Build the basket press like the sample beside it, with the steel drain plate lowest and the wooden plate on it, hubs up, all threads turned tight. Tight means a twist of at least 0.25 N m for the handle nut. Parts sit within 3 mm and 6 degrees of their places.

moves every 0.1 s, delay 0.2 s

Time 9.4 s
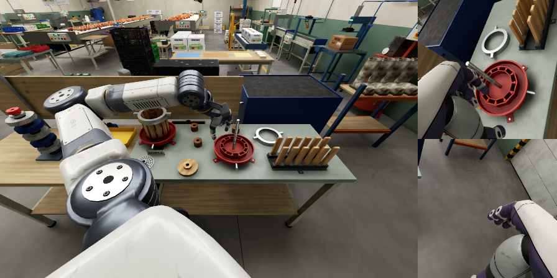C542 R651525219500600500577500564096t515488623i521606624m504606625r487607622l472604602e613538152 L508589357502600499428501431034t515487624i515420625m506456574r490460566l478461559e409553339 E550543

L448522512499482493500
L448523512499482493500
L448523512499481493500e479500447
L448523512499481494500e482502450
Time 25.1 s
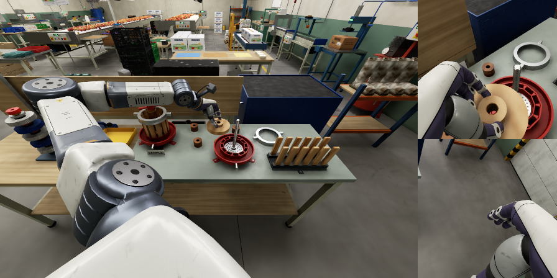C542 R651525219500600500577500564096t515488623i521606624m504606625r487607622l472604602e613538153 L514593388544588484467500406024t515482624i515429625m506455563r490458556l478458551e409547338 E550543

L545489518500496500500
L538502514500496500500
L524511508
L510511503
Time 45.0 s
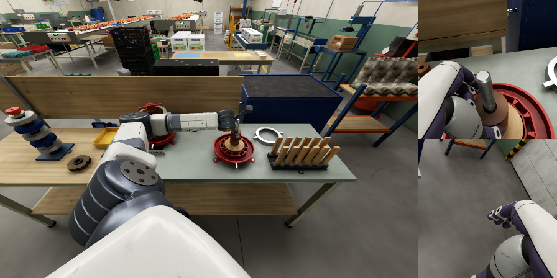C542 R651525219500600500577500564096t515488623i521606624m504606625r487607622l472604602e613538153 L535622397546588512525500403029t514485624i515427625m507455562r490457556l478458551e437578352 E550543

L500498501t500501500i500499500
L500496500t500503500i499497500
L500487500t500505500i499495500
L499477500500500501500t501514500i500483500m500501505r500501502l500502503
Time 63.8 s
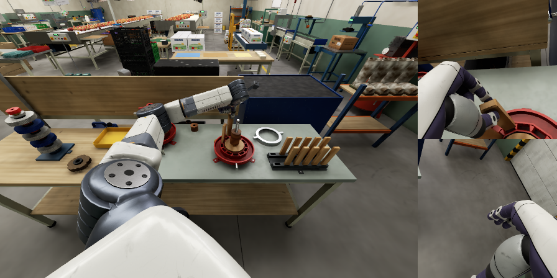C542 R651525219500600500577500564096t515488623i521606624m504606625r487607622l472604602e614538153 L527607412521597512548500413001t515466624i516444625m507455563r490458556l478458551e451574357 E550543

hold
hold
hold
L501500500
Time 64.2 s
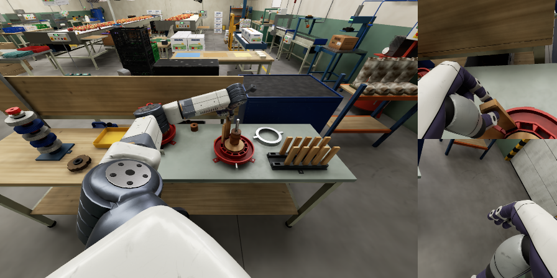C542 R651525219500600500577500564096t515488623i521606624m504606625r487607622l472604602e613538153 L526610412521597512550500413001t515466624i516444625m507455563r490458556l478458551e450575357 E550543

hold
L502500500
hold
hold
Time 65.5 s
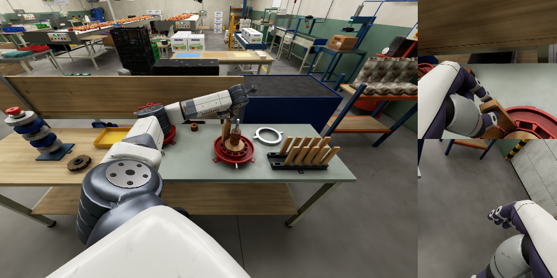C542 R651525219500600500577500564096t515488623i521606624m504606625r487607622l472604602e613538153 L526611411521597513555500416001t515466624i516444625m507455563r490458556l478458551e452576357 E550543

L500506500
L500506500
L500506500
L500505500
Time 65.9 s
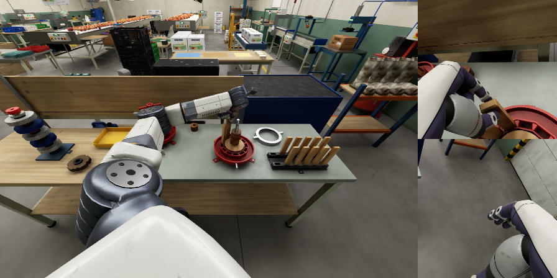C542 R651525219500600500577500564096t515488623i521606624m504606625r487607622l472604602e613538153 L526613411521597513555500416001t516465624i516444625m507455563r490457556l478458551e451576357 E550543

L500505500
L500505500
L500506500
L500506500500500501500
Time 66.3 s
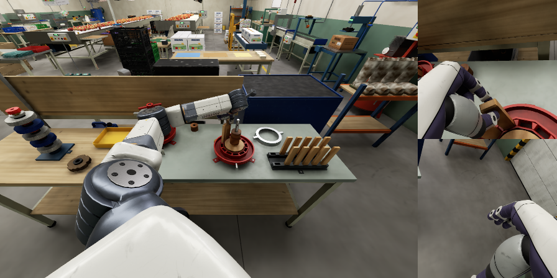C542 R651525219500600500577500564096t515488623i521606624m504606625r487607622l472604602e613538153 L526616411520597513555500416001t516465624i516444625m507455563r490457556l478458551e451577357 E550543

L500506499
L500505499
L500504500
hold
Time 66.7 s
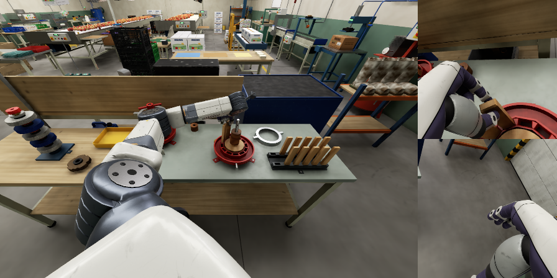C542 R651525219500600500577500564096t515488623i521606624m504606625r487607622l472604602e613538153 L526618411520597513555501416001t516465624i516444625m507455563r490457556l478458551e452578357 E550543

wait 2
Lt502488496i502512495
L500500500t501496499i501504499
L500499500t500501500i500499500
L500497500t500503500i500497500
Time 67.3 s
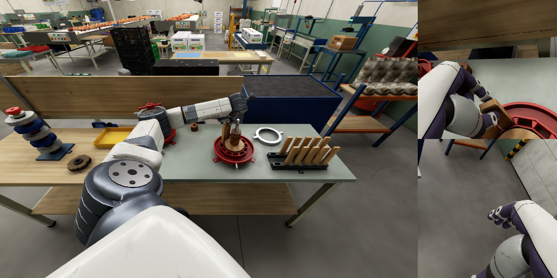C542 R651525219500600500577500564096t515488623i521606624m504606625r487607622l472604602e613538153 L526619411520597514555501416001t516466624i517444625m507455563r490457556l478458551e452578357 E550543

L500486500t500505500i499495500
L501473501t500509500i499489500m500501505r500502504l500502504
L505464501500503500500t500506500i499491500m500501504r500501504l500501503
L513461500500507500500t499503500i499494500m500501508r500502507l501502506
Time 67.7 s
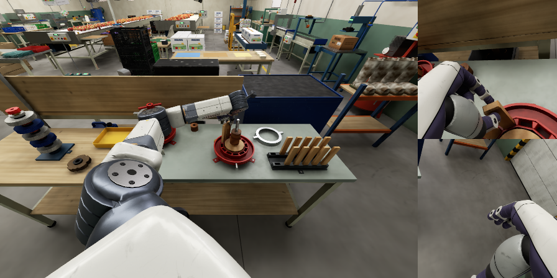C542 R651525219500600500577500564096t515488623i521606624m504606625r487607622l472604602e613538153 L526615411520597514555501416007t516470624i516440625m507455563r490457556l478458551e452578356 E550543

L526466499500509500500m500500504r500500504
L539473498500509500500m500499504r500500504l500500503e531492505
L549484494500510500500m500500502r500500502l500500502e538494504
L554492489500511500500m500500502r500500502
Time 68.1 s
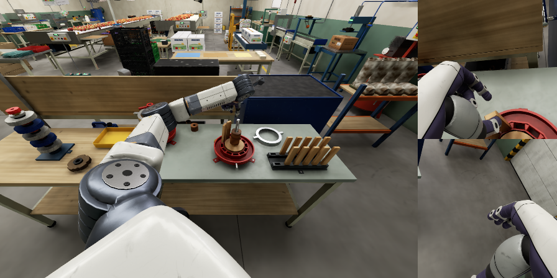C542 R651524219500600500577500564096t515488623i521606624m504606625r487607622l472604602e614538153 L534600411521597511546500411015t515475624i515432625m507456570r490459563l479461557e456574358 E550543

L555499484500511500500m500500502
L554502481500511499500m500500502r500501501l501500501
L552507479500510499500r500501501
L551509478500510500500m499500502
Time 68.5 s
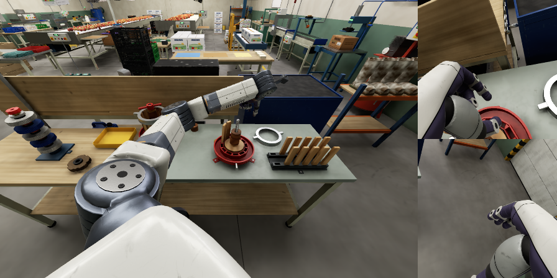C542 R651525219500600500577500564096t515488623i521606624m504606625r487607622l472604602e613538153 L556598405522597508532500405015t515474624i515432626m507456572r490459565l478461558e473573359 E550543

L552511477500511500500r500500501l500500501e536502491
L552513478500511499500m500500501e534501490
L551516480500511499500e535502488
L550518481500511500500e536503485
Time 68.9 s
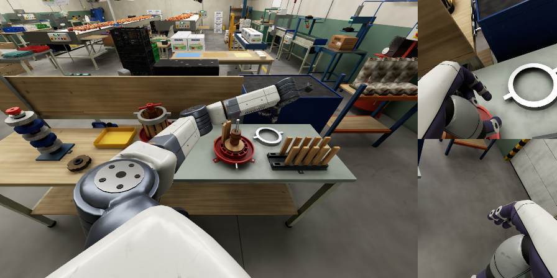C542 R651525219500600500577500564096t515488623i521606624m504606625r487607622l472604602e613538153 L580602395524597503515500401015t515474624i515432626m506456574r490460566l479461560e492575355 E550543

L545521485501510500500
L539524488501508499500
L524525493500505499500
L511523497
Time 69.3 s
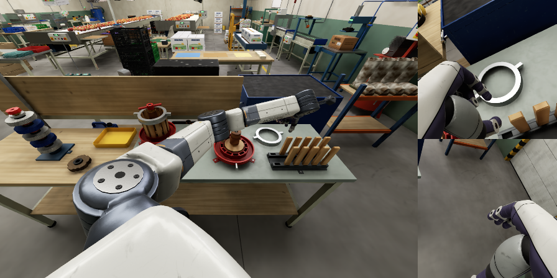C542 R651525219500600500577500564096t515488623i521606624m504606625r487607622l472604602e613538153 L597609389524597501502500400015t515474624i515432626m507456574r490460566l478461560e503576350 E550543

L502515501
hold
hold
hold
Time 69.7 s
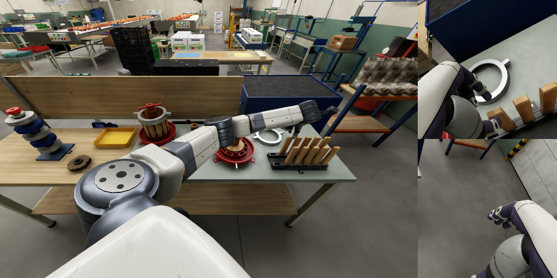C542 R651525219500600500577500564096t515488623i521606624m504606625r487607622l472604602e613538153 L602617387524597500499500400015t515474624i515432626m507456574r490460566l478461560e508579346 E550543

hold
hold
L499500500
L498500500
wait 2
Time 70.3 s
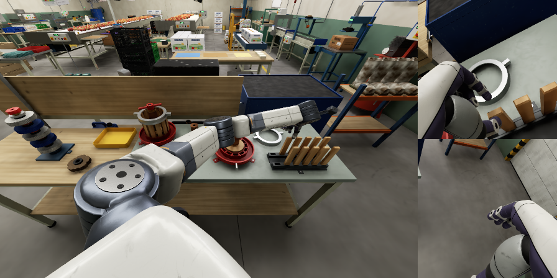C542 R651525219500600500577500564096t515488623i521606624m504606625r487607622l472604602e613538153 L602617387524597500499500400015t515474624i515432626m507456574r490460566l478461560e508579346 E550543

hold
L501510500t500496500i500505500
L501519499
L500523499i500506500
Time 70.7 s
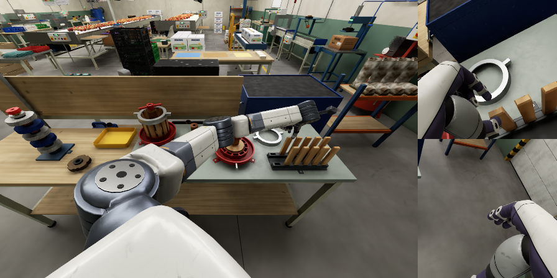C542 R651525219500600500577500564096t515488623i521606624m504606625r487607622l472604602e613538153 L602617387525597500499500400015t515474624i515432626m507456574r490460566l478461560e508579346 E550543

L500518501t500497501i500506500
L500512500t500497501i500506500
L500504500t500496500i501506500
Lt500494500
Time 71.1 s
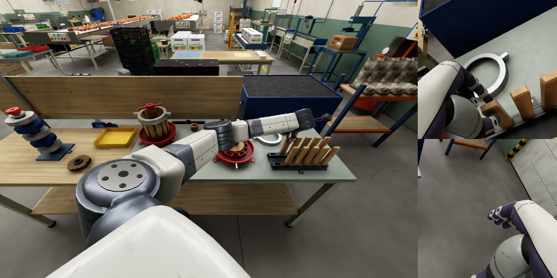C542 R651525219500600500577500564096t515488623i521606624m504606625r487607622l472604602e613538153 L602626387524597500499500400007t515470625i515439626m507456574r490460566l478461560e508583345 E550543

Lt500494500
Lt500496499i500505499
L500498500t501491497i502512496m500500497r500500498l501500498
L500487500t502488495i503516494r500500497
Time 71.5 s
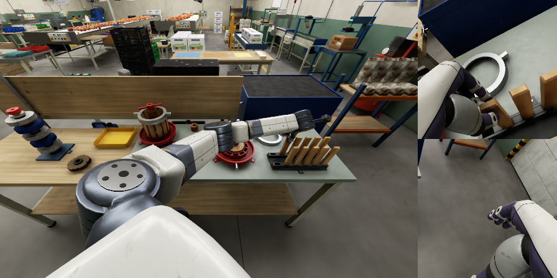C542 R651525219500600500577500564096t515488623i521606624m504606625r487607622l472604602e613538153 L602626387524597500499500400002t515466625i516442626m507456574r490460566l478461560e508583345 E550543

L499474500t501490496i502511495m500500497l501500497e499487506
L495468502i501510496m500500497r500500497e495484509
L487470505t501487496i501512496m500500497r500500497l500500498
L474474510t502484494i503515494m500500497l500500498
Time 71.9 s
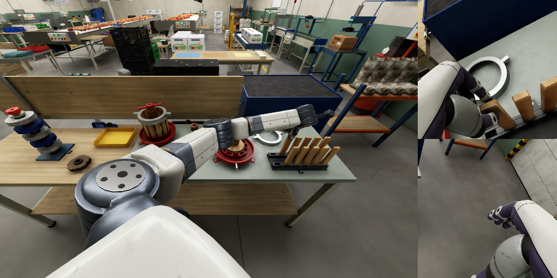C542 R651525219500600500577500564096t515488623i521606624m504606625r487607622l472604602e613538153 L602619387525597500499500400001t515467624i517445625m507456571r490460563l479461557e508581346 E550543

L461476517t502483494i503516493m500500497r500500497l500500498
L452480521i503517493m500500497l501499498
L449483522m500500497r500499497l500499498
L448486521m500500497r500499497l500499498e451495514
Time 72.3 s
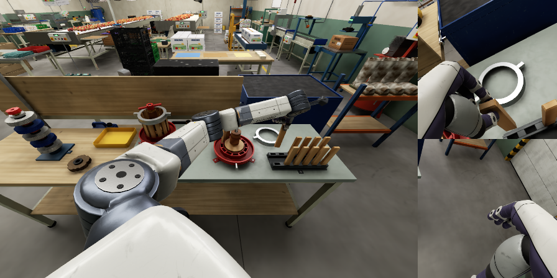C542 R651525219500600500577500564096t515488623i521606624m504606625r487607622l472604602e613538153 L589608393525597500499500400001t515466624i517445625m507456567r490460560l479460555e498577352 E550543

L448487521e451494511
L447490521m500499498r500499498l500499498e452494508
L447494521e453494505
L447497522e452494502
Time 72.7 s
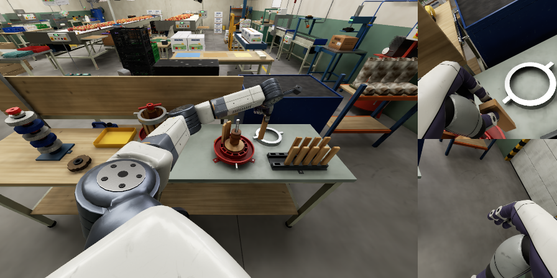C542 R651525219500600500577500564096t515488623i521606624m504606625r487607622l472604602e613538153 L568603402525597500499500400001t515466624i516445625m507456564r490459557l479459552e478575358 E550543

L448502521m500500499r499499499e454495499
L450508518e456496496
L456515515e460496494
L470519510
